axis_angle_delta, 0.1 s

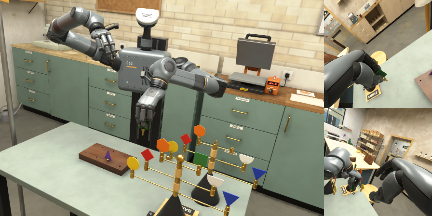R 553 -3 469, 26 45 -85, 83 34 44, 46, tips 17 16 123, 26 78 124, 6 78 124, -13 40 67. L 659 173 260, 0 -1 -100, -98 22 0, 0, tips 17 -39 123, 24 -55 124, 6 -51 125, -13 -42 57. Camera 1489 381 645, -92 -16 -35, -21 97 10

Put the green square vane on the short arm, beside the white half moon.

right position: 0.0 0.0 0.0; rotation: -0.95 0.22 -0.23 0.1; gripper: 4.7; thumb: 0.0 -0.1 0.0; index: 0.0 0.0 0.0; middle: 0.0 0.0 0.0; ring: 0.0 0.0 -0.1
left position: 1.2 4.8 2.2; rotation: 0.00 0.02 1.00 0.5; thumb: 0.1 -1.0 -0.3; index: 0.0 0.4 -0.2; middle: 0.0 0.5 -0.3; ring: 0.0 0.1 0.0
